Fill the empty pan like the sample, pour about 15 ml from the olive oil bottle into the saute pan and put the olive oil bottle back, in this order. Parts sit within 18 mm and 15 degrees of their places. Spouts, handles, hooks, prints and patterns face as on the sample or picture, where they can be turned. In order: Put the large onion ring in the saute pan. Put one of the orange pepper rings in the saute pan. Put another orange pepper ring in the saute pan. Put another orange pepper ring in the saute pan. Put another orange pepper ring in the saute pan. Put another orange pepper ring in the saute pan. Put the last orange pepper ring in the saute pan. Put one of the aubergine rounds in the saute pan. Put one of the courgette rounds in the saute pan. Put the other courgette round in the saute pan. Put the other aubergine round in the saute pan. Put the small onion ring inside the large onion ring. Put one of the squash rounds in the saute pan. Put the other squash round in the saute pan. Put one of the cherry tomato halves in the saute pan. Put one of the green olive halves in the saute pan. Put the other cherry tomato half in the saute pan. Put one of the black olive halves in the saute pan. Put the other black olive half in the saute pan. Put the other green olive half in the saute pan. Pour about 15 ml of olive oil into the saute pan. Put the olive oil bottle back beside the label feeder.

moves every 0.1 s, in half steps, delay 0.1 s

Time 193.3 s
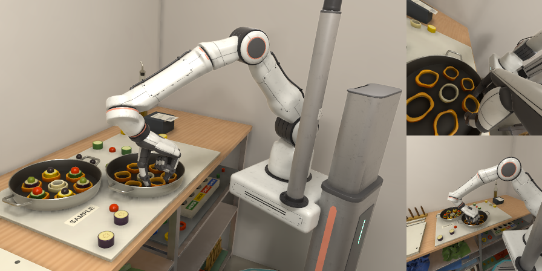C520 R473637502500600500579500561028t522533676i522601678m509564589r486561579l469559572e536524512

R503510500t500502500i500498500
R501504501t500499500i500501500
R501500501t500499500i500501500
Rt500498500i500502500
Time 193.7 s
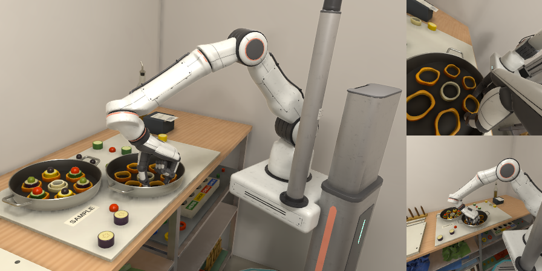C520 R473639502500600500579500561030t521532677i522602678m509564589r486561579l469559572e535525512

Rt500498500i500502500
Rt500494500i500505500m500499502r500499502l500499502
Rt500494500i500505500m500499508
Ri500503500m500497511r500497508l501497507
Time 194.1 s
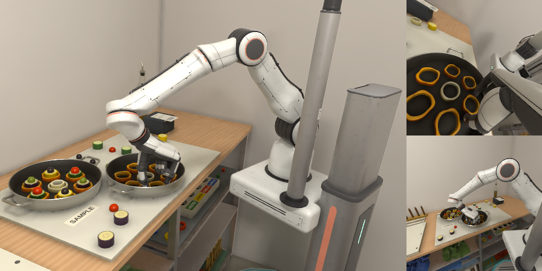C520 R473639502500600500579500561036t521528677i522607678m509563590r486560581l469559573e535525512

R501496501t500505500i500497500m500499514r500497513l501497511
R503480500500498500500
R500460494500492500500i500496500
R490444473500482500500i500496500
